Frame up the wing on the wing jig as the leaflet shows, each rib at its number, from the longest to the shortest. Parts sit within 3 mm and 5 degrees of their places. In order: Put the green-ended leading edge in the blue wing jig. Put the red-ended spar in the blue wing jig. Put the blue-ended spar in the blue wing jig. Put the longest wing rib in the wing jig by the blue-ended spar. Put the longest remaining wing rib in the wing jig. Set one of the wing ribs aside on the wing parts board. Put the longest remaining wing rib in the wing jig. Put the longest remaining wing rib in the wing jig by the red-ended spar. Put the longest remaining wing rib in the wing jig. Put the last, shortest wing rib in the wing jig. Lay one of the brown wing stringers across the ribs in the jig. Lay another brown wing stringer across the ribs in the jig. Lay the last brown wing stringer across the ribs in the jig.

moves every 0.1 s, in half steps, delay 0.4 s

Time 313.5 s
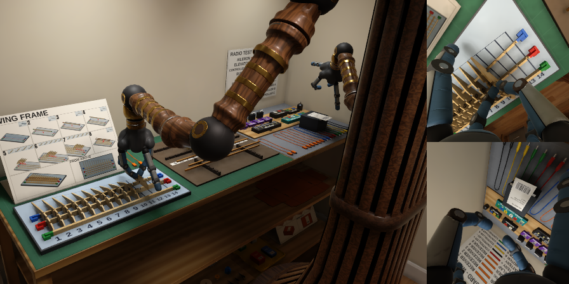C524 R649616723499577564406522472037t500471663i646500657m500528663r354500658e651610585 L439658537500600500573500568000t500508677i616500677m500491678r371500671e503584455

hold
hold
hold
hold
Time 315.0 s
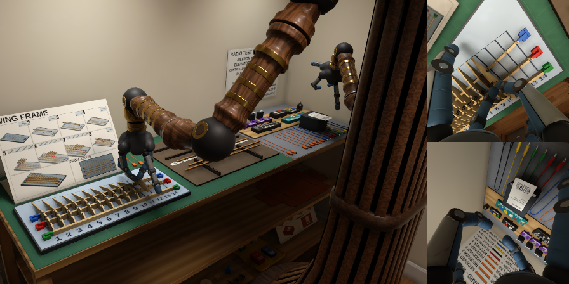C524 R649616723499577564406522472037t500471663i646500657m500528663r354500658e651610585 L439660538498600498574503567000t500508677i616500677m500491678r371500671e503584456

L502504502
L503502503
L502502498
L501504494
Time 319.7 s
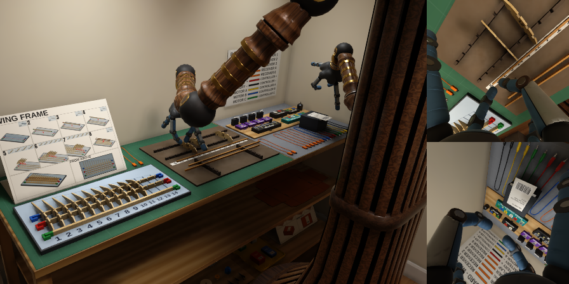C524 R649616723499577564406522472037t500471663i646500657m500528663r354500658e651610585 L476654619499600498574502567010t500515679i646500657m500485678r362500664e491583517

L524518554
L510526528
L500524508r495500496
L498514498r495500496
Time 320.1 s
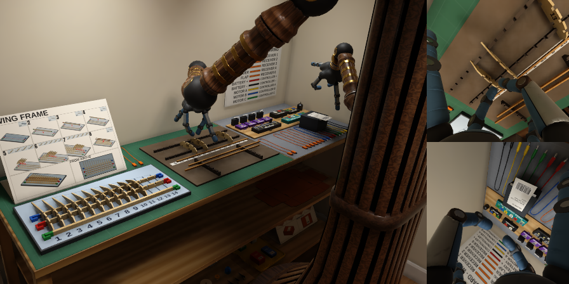C524 R649616723499577564406522472037t500471663i646500657m500528663r354500658e651610585 L487655641500600498575501567010t500515679i646500657m500485678r363500665e493577538

Lr495500496
Lr495500496
hold
hold
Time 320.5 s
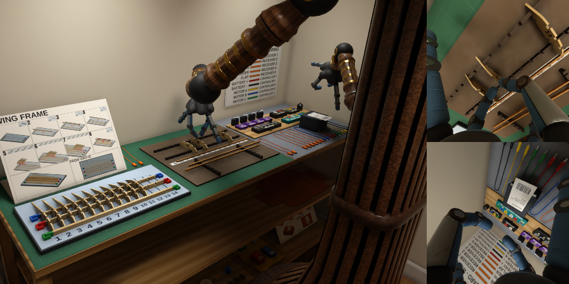C524 R649616723499577564406522472037t500471663i646500657m500528663r354500658e651610585 L489660645500600499575501566010t500515679i646500657m500485678r359500662e495576542

Lr498500498
L499500496
L497500495
hold
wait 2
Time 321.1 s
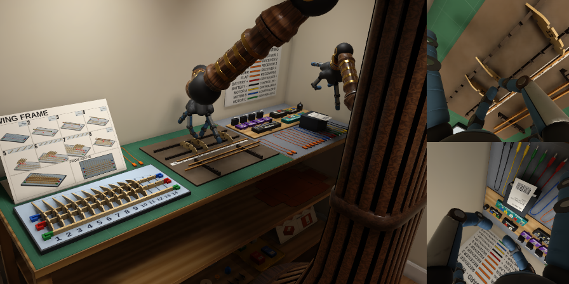C524 R649616723499577564406522472037t500471663i646500657m500528663r354500658e651610585 L489660645500600499575501566010t500515679i646500657m500485678r356500659e495577542

L502508498
L502520498
L499522496502498500500
L500518498
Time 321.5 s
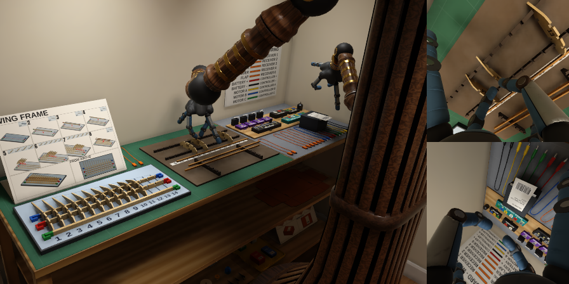C524 R649616723499577564406522472037t500471663i646500657m500528663r354500658e651610585 L488660645500600499575501566010t500515679i646500657m500485678r356500659e495577542

L502512498
L502508498
hold
L500500498
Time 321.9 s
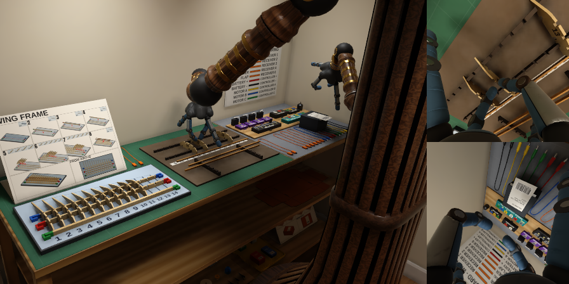C524 R649616723499577564406522472037t500471663i646500657m500528663r354500658e651610585 L488665645500600500574500567010t500515679i646500657m500485678r356500659e497578542

hold
hold
Lt500498500m500502500r498500498
Lt500496500m500504500
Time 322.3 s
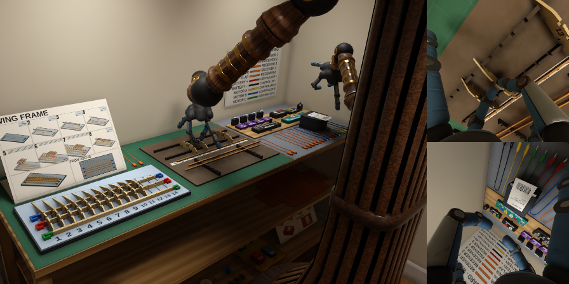C524 R649616723499577564406522472037t500471663i646500657m500528663r354500658e651610585 L488666645500600500574500567010t500515679i646500657m500485678r356500659e497578542

Lt500496500
Lt500495500m500504500
Lt500496500m500504500
Lt500499500m500502500
Lt500490493i497500503m500517489r499500499
Lt500478484i493500506m500532475r502500502
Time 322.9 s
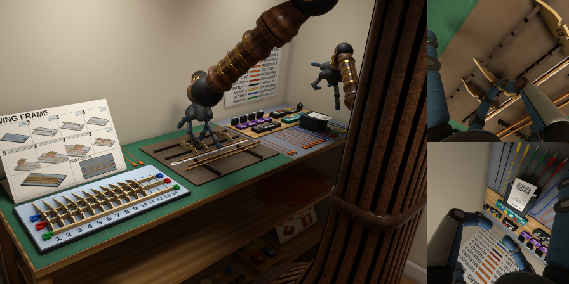C524 R649616723499577564406522472037t500471663i646500657m500528663r354500658e651610585 L488666645500600500574500567003t500511679i646500657m500488679r357500660e497578542

Lt500470476i492500506m500542462r506500505
Li492500506m500540464r508500506
L499496496t500471478i492500506r509500506
L499484496i492500505r506500504
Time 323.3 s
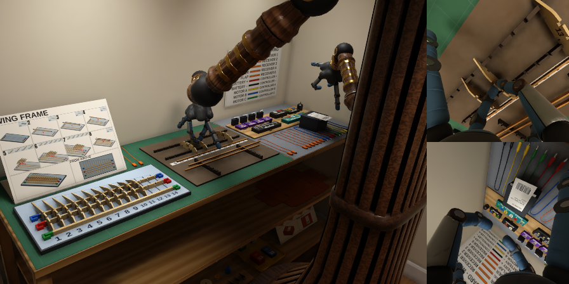C524 R649616723499577564406522472037t500471663i646500657m500528663r354500658e651610585 L488666645500600500574500567000t500509678i645500658m500491678r357500661e497578542

L499470496i492500505r502500501e488488503
L498450492i492500505r498500499e481486496
L494436481i492500505r497500498
L481442449i492500505
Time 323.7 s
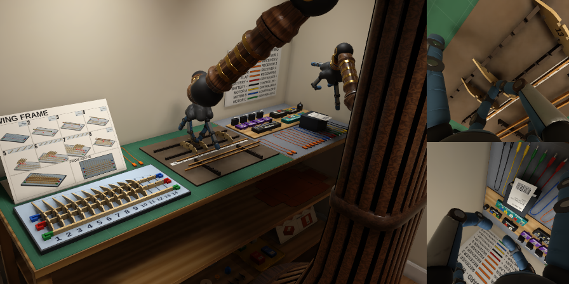C524 R649616723499577564406522472037t500471663i646500657m500528663r354500658e651610585 L488666645500600500574500567000t500508677i635500666m500491677r370500671e497578542

L465458414t500472479i491500504e479516425
L453478390i492500504e483522405
L449494380e494526399
L451502378e503528401
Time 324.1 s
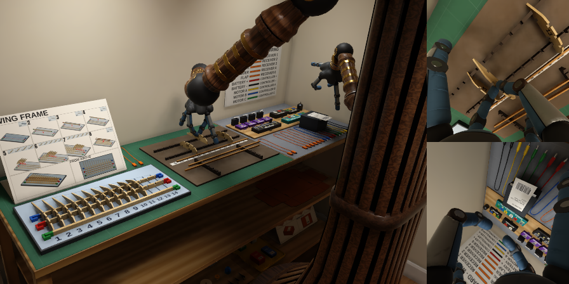C524 R649616723499577564406522472037t500471663i646500657m500528663r354500658e651610585 L487654642500600501574500567000t500508677i625500672m500491677r373500673e493578535

L451502380e508522404
L451500382496498499500e510518408
L451500382e511514412
L451502380e515510411
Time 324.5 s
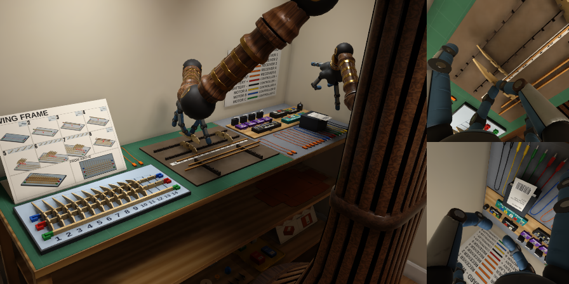C524 R649616723499577564406522472037t500471663i646500657m500528663r354500658e651610585 L477650619500600501574499567000t500508677i617500677m500491677r374500673e492584511

L449502378e518504412
L448500376e518500414
L448500376498498500500e518496416
L450500376e517492418
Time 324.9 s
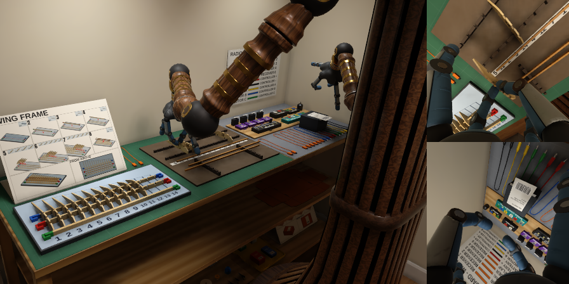C524 R649616723499577564406522472037t500471663i646500657m500528663r354500658e651610585 L466650593500600501574500568000t500508677i616500677m500491677r374500673e496588490

L451502378e516488425
L456506393e515488437
L461514408e512488450
L476526438
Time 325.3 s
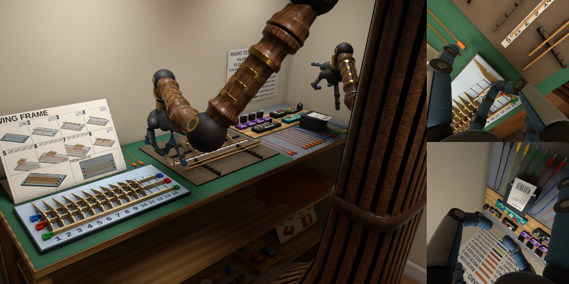C524 R649616723499577564406522472037t500471663i646500657m500528663r354500658e651610585 L455650567499600501573500568000t500508677i616500677m500491677r374500673e501588470

L489534470
L500528490
L502516498
L502506500
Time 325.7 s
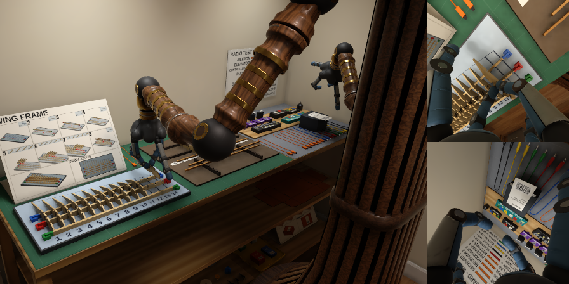C524 R649616723499577564406522472037t500471663i646500657m500528663r354500658e651610585 L445653545500600500573500568000t500508677i616500677m500491677r374500673e505586458

hold
hold
hold
hold
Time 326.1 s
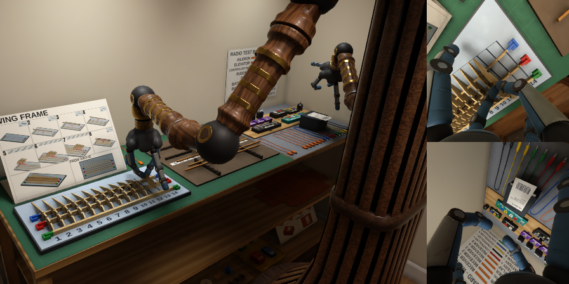C524 R649616723499577564406522472037t500471663i646500657m500528663r354500658e651610585 L445658543500600500573500568000t500508677i616500677m500491677r374500673e506587458

hold
L504498501
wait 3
L500500502495502505500
L501504504492504512500
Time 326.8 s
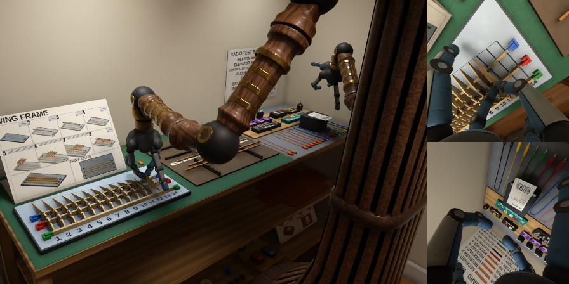C524 R649616723499577564406522472037t500471663i646500657m500528663r354500658e651610585 L445658543500600500573500568000t500508677i616500677m500491677r374500673e506587458

L503508503494504510500
L504508499
L502510500
L502514500
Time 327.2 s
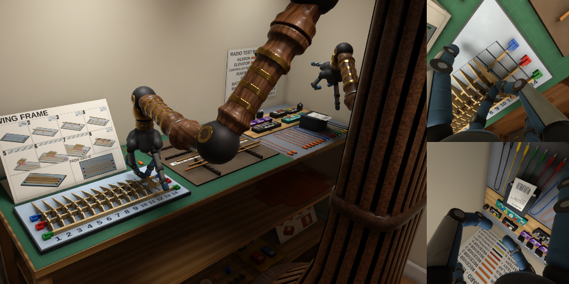C524 R649616723499577564406522472037t500471663i646500657m500528663r354500658e651610585 L445659543497600498574504567000t500508677i616500677m500491677r374500673e506587459

L502512500
L502508500e496498499
L502504502
L502502502
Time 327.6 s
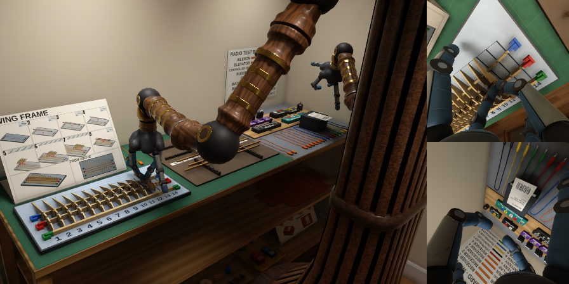C524 R649616723499577564406522472037t500471663i646500657m500528663r354500658e651610585 L445661543494600496574507566000t500508677i616500677m500491677r374500673e506588459

L502502498
L501502496
L502504498
L502504502
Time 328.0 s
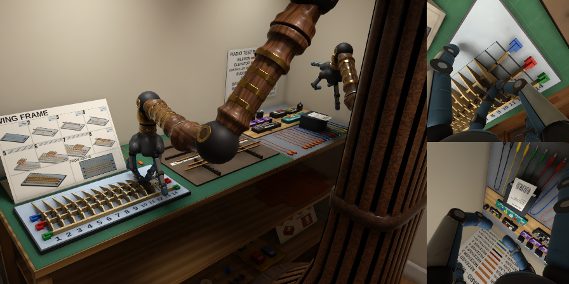C524 R649616723499577564406522472037t500471663i646500657m500528663r354500658e651610585 L445663543494600496574507566000t500508677i616500677m500491677r374500673e506588459

L502506502
L500508500
L500502498
L502494498
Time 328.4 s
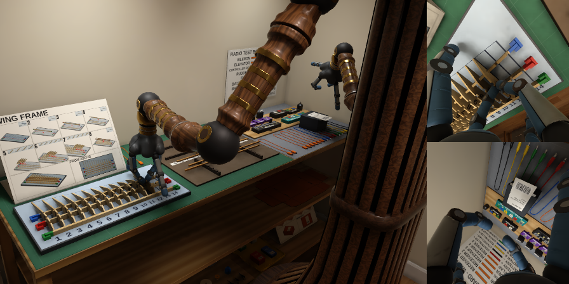C524 R649616723499577564406522472037t500471663i646500657m500528663r354500658e651610585 L445664543494600496574507566000t500508677i616500677m500491677r374500673e506588459

hold
hold
hold
L502498500t500485490m500523484r498500499
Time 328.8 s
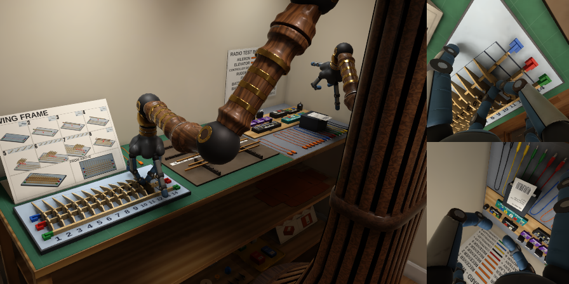C524 R649616723499577564406522472037t500471663i646500657m500528663r354500658e651610585 L445665543494600496574507566000t500508677i616500677m500491677r374500673e507588459

Lt500499500m500501500r499500500
Lt500501500m500499500
Lt500501500m500499500
Lt500501499m500499499
Lt500502499i502500499m500499499r498500499
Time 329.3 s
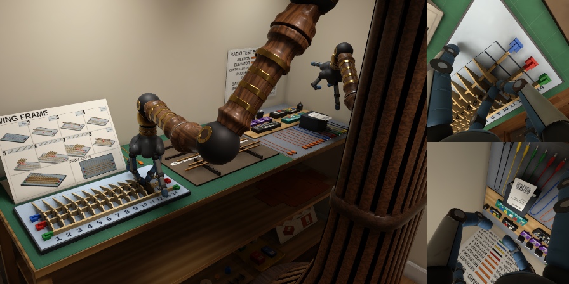C524 R649616723499577564406522472037t500471663i646500657m500528663r354500658e651610585 L445665543494600496574507566000t500508678i616500677m500491677r374500673e507588459

Lm500499499
hold
L502496500t500501500i508500496m500499500r495500497
L502492500t500502501i516500491m500498501r490500493
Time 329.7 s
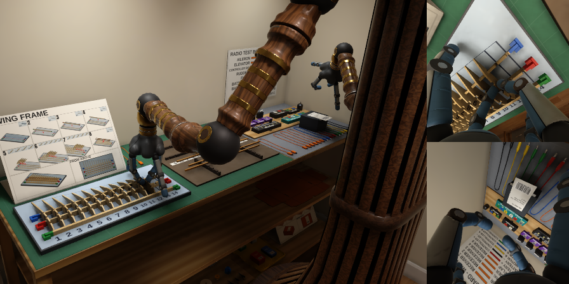C524 R649616723499577564406522472037t500471663i646500657m500528663r354500658e651610585 L445665543494600496574507566002t500511678i616500677m500489678r375500673e507588459

L502488500i517500490m500498501r492500494
L502482500t500502501i516500489m500498501r488500490
L502476500i513500490r490500491
L502470500i511500492r490500492
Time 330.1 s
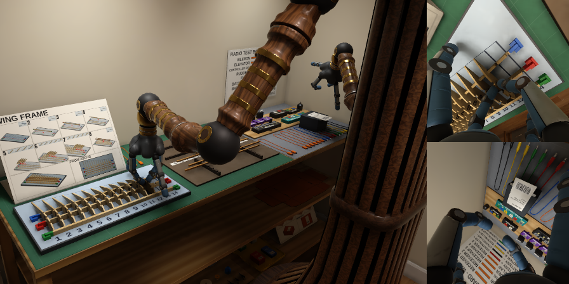C524 R649616723499577564406522472037t500471663i646500657m500528663r354500658e651610585 L445664543494600496574507566005t500513677i621500675m500488677r371500671e507588459

L508468510m500499501
L521464532e485496516
L535470558i501500499e483502533
L549482583e485510554
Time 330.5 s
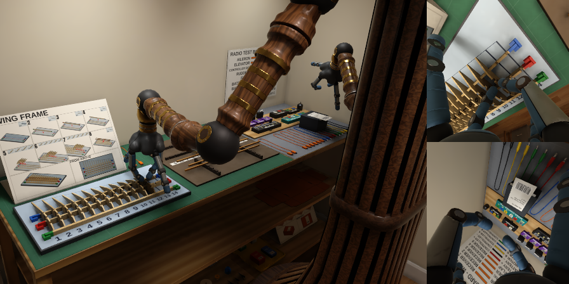C524 R649616723499577564406522472037t500471663i646500657m500528663r354500658e651610585 L445660543494600496574507566009t500515678i640500662m500486678r359500661e506587459

L561494601e487516570
L565498611e489516578
L568498614502500498500e490514584
L568498612e490510586
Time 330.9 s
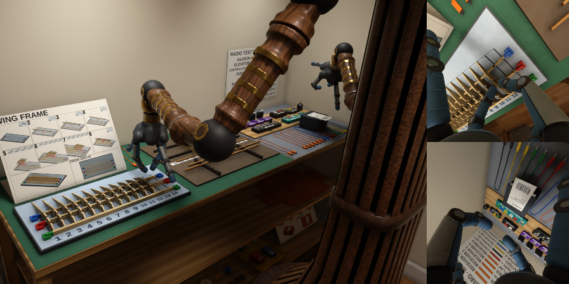C524 R649616723499577564406522472037t500471663i646500657m500528663r354500658e651610585 L450654552494600496574507566010t500515679i645500658m500485679r354500658e503588466

L568498612504502499500e491506588
L566498612504500499500e486498587
L565498611504500499500e466478585
L565498609e466474587
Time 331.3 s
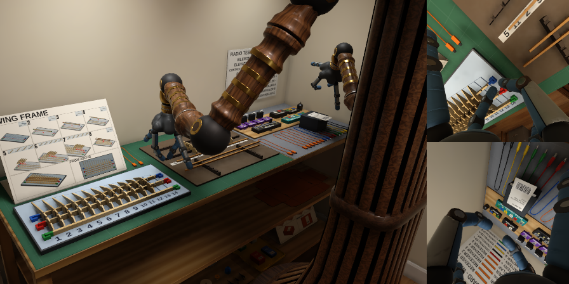C524 R649616723499577564406522472037t500471663i646500657m500528663r354500658e651610585 L464653577496600496574506567010t500515679i646500658m500485679r355500658e501591484

L562498605503500497500e483480592
L562498605505500497500e496484595
L561498607e503480598
L561498607504502499500e506476601
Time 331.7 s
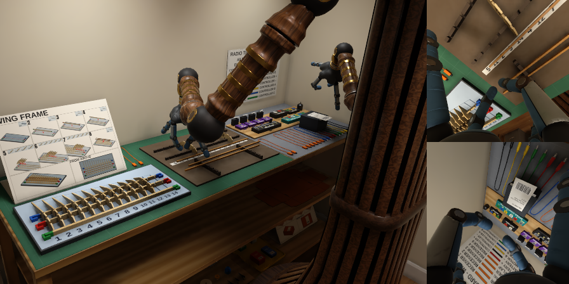C524 R649616723499577564406522472037t500471663i646500657m500528663r354500658e651610585 L478653602496600496574505567010t500515679i646500658m500485679r355500658e495588504

L563498607505500497500e510472602
L563498609e517468605
L563496611e524462609
L561496611e531458612
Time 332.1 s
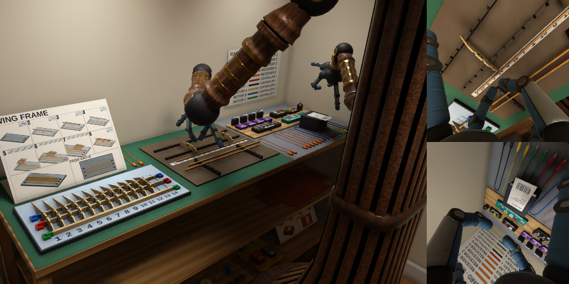C524 R649616723499577564406522472037t500471663i646500657m500528663r354500658e651610585 L492654626498600497575503567010t500515679i646500657m500485679r355500658e495583526

L559498608506502499500e544460607
L552502595e552464595
L543508574
L525520548
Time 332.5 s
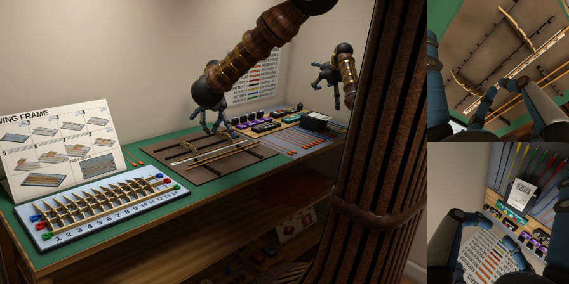C524 R649616723499577564406522472037t500471663i646500657m500528663r354500658e651610585 L507654650499600498574502567010t500515679i646500657m500485679r355500658e501575551

L509526523
L499520506
L496510499
hold
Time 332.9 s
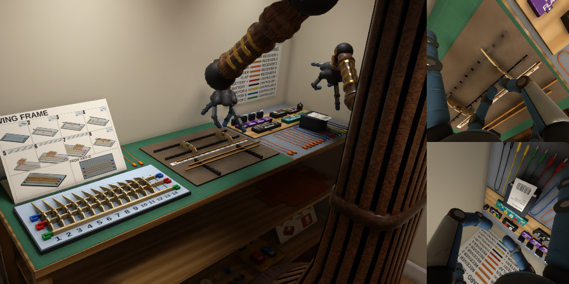C524 R649616723499577564406522472037t500471663i646500657m500528663r354500658e651610585 L518656670500600498575501566010t500515679i646500657m500485679r355500658e511568568

L497500497
hold
L500498498
hold
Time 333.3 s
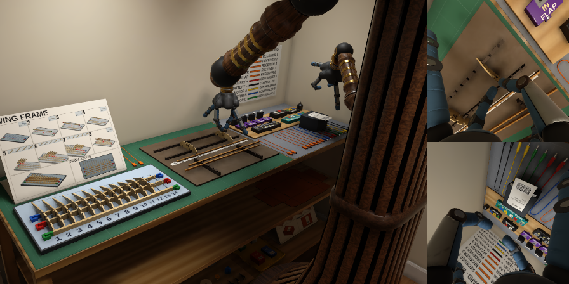C524 R649616723499577564406522472037t500471663i646500657m500528663r354500658e651610585 L519660672500600500575500566010t500515679i646500657m500485679r355500658e513568569

hold
hold
hold
L499498494
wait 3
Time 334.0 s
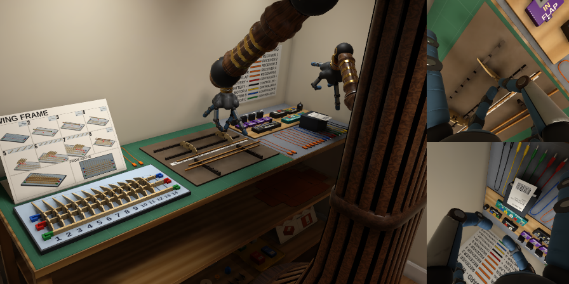C524 R649616723499577564406522472037t500471663i646500657m500528663r354500658e651610585 L519660672500600500575500566010t500515679i646500657m500485679r355500658e513568569

L500508498
L499518496
L499522496
L497518497
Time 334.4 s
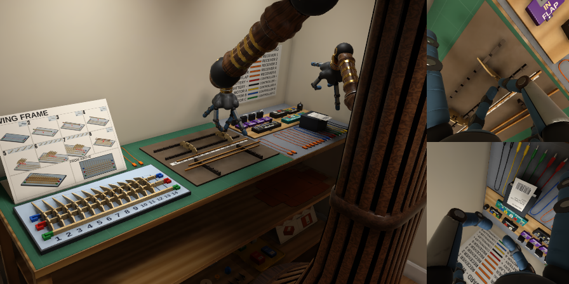C524 R649616723499577564406522472037t500471663i646500657m500528663r354500658e651610585 L518660671500600500575500566010t500515679i646500657m500485679r355500658e513569569

L500512498
L502508498
hold
hold
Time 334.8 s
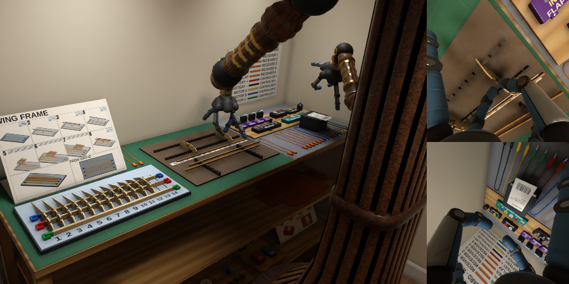C524 R649616723499577564406522472037t500471663i646500657m500528663r354500658e651610585 L518665671500600500575500566010t500515679i646500657m500485679r355500658e514569570

L499498496
hold
Lt500498500m500503500
Lt500496500m500505500
Lt500496500m500506499
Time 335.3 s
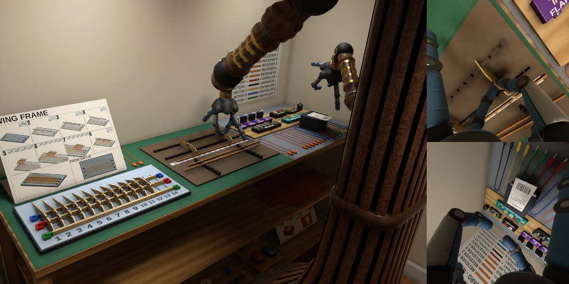C524 R649616723499577564406522472037t500471663i646500657m500528663r354500658e651610585 L518666671500600500575500566010t500515679i646500657m500485679r355500658e515569570

Lt500495500m500506499
Lt500496500m500506499
Lt500495497i499500501m500509495
L499496496t500483488i494500505m500526481r503500503
L499486496t500473478i493500506m500539465r507500506
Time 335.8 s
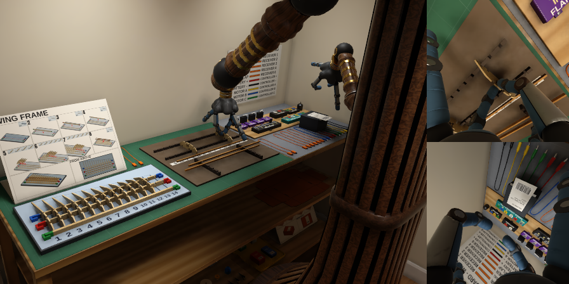C524 R649616723499577564406522472037t500471663i646500657m500528663r354500658e651610585 L518666671500600500575500566002t500511679i646500657m500489679r355500658e515569570

L499470496t500470476i492500506m500541462r510500508
L496450493t500471477i492500506m500541463r508500507
L492436481t500471478i492500506m500541464r508500506e466496485
L475442450i492500505r508500505e451510455
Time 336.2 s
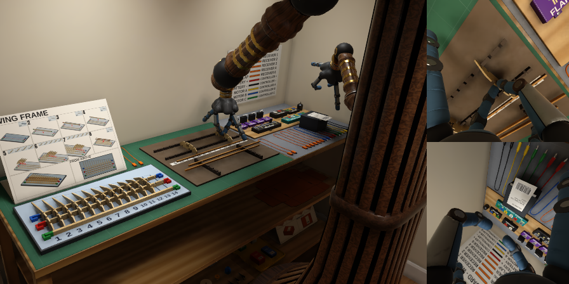C524 R649616723499577564406522472037t500471663i646500657m500528663r354500658e651610585 L518666671500600500575500566000t500509678i643500660m500492678r356500659e515569570

L455458418i492500505r505500504e448528423
L444478394i492500505e454542404
L437494383i492500505r497500498e463544396
L437500383i491500505e473542395
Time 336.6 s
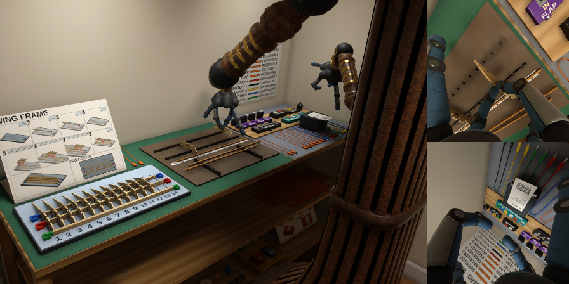C524 R649616723499577564406522472037t500471663i646500657m500528663r354500658e651610585 L517654669500600501575500566000t500509677i634500667m500492678r367500668e507571562

L440502384496498499500e482536400
L442502386i495500502e489532402
L440502386i496500502e495528403
L441502388
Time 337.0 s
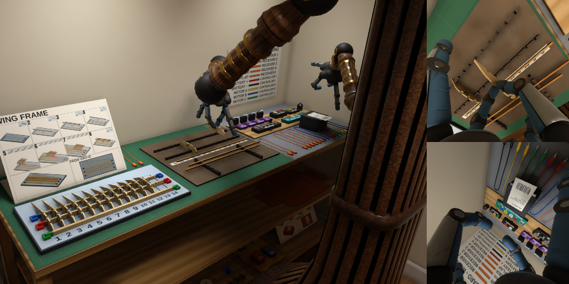C524 R649616723499577564406522472037t500471663i646500657m500528663r354500658e651610585 L504650646500600502575499566000t500509677i624500673m500492678r373500672e498581538

L441502390
L443502390498498500500
L443502390
L443502392
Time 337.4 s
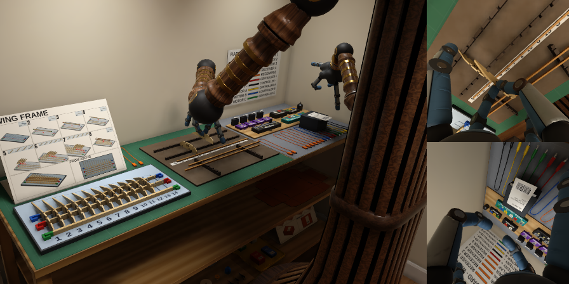C524 R649616723499577564406522472037t500471663i646500657m500528663r354500658e651610585 L491650622500600501574499567000t500509677i617500676m500492678r373500673e498589515

L443502392e511504428
L441502392e506498427
L438502387496498499500e508496426
L439500382e510494426
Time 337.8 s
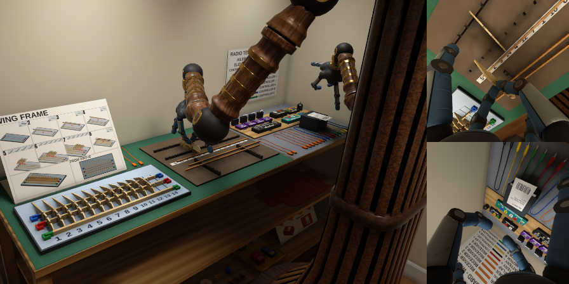C524 R649616723499577564406522472037t500471663i646500657m500528663r354500658e651610585 L478650599500600502574499568000t500509677i616500677m500492678r373500673e504594495

L439500382e508490426
L441502388e507488431
L447510401e508488443
L460518421e507490457
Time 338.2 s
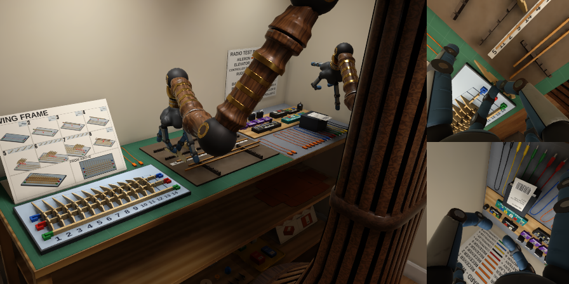C524 R649616723499577564406522472037t500471663i646500657m500528663r354500658e651610585 L465650575500600501573500568000t500509677i616500677m500492678r373500673e508594478

L475528452e507496476
L489534480e505502493
L499526494e504502501
L502512500e502502502
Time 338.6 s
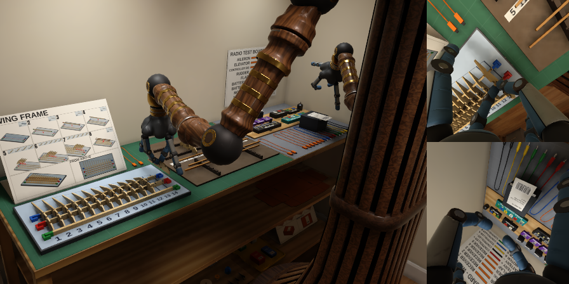C524 R649616723499577564406522472037t500471663i646500657m500528663r354500658e651610585 L453652552500600500573500568000t500509677i616500677m500492678r373500673e510592464

Le500500502
hold
hold
hold
